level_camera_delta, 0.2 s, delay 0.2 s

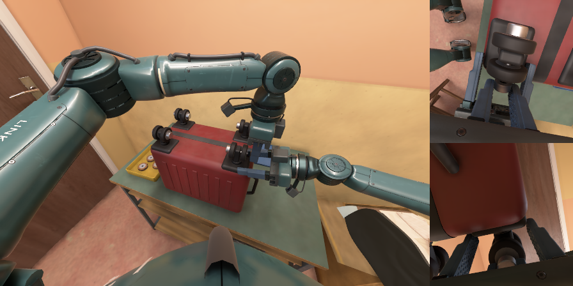R 88 319 289, -92 22 33, -34 0 -94, 68. L 111 280 280, 0 100 1, 34 -1 94, 22. Base. Head 2 41. Camera 592, 0 65 76, 100 0 0

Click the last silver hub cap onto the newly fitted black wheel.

R500500501500501500490 L496500502500500500479 B500500500
